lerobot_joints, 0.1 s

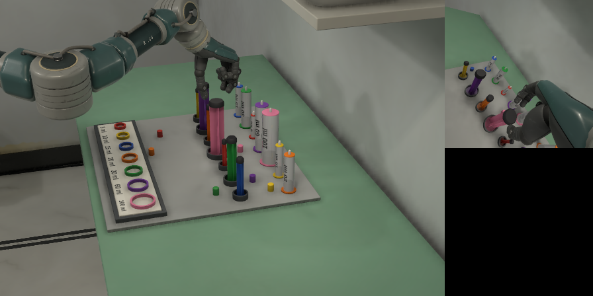R joints 84 33 -80 90 72 -62 22, 627 -7 172, 1 0 -100, 80 60 0, 44, tips 15 17 124, 24 76 125, 6 76 125, -10 40 66, -21 39 59. Torso joints 676. Camera 590 -1510 805, 3 89 -46, 100 -4 -2
{"j1.pos": 84.3, "j2.pos": 32.8, "j3.pos": -79.8, "j4.pos": 90.0, "j5.pos": 71.5, "j6.pos": -62.2, "j7.pos": 22.0, "grip.pos": 45, "thumb_x.pos": 15.2, "thumb_y.pos": 17.2, "thumb_z.pos": 124.3, "index_x.pos": 23.8, "index_y.pos": 75.5, "index_z.pos": 125.1, "middle_x.pos": 6.0, "middle_y.pos": 76.0, "middle_z.pos": 125.2, "ring_x.pos": -9.7, "ring_y.pos": 40.2, "ring_z.pos": 66.0, "little_x.pos": -21.2, "little_y.pos": 38.9, "little_z.pos": 59.2, "t1.pos": 676.1}

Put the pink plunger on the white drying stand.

{"j1.pos": 82.9, "j2.pos": 32.8, "j3.pos": -80.2, "j4.pos": 89.8, "j5.pos": 70.3, "j6.pos": -61.0, "j7.pos": 22.0, "grip.pos": 48, "thumb_x.pos": 15.2, "thumb_y.pos": 15.5, "thumb_z.pos": 124.4, "index_x.pos": 23.8, "index_y.pos": 77.1, "index_z.pos": 125.4, "middle_x.pos": 6.0, "middle_y.pos": 77.4, "middle_z.pos": 125.4, "ring_x.pos": -9.8, "ring_y.pos": 40.5, "ring_z.pos": 66.2, "little_x.pos": -21.1, "little_y.pos": 38.9, "little_z.pos": 59.0, "t1.pos": 676.1}
